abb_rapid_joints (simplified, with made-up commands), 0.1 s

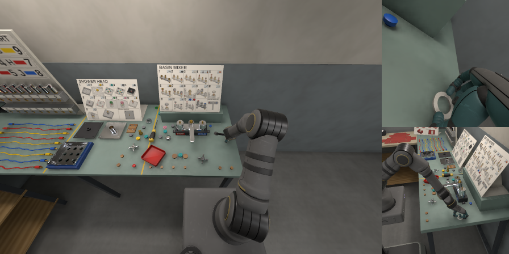R joints 18 43 11 111 -118 21 132, 524 -96 798, 0 0 -100, 86 -51 0, 20, tips 14 16 90, 14 61 91, 5 36 60. Torso joints 559. Base. Head 0 50. Camera 17 159 1526, 64 0 -77, 0 -100 0
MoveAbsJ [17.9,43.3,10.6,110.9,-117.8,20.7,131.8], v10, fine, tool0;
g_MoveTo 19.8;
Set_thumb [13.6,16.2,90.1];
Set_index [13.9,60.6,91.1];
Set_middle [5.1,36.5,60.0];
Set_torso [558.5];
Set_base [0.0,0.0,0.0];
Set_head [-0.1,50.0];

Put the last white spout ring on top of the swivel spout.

MoveAbsJ [17.3,42.1,10.0,111.1,-115.6,19.9,129.9], v50, fine, tool0;
g_MoveTo 4.8;
Set_thumb [14.3,19.3,89.4];
Set_index [14.9,56.3,90.2];
Set_middle [5.1,36.5,57.8];
Set_base [0.0,-0.1,0.0];
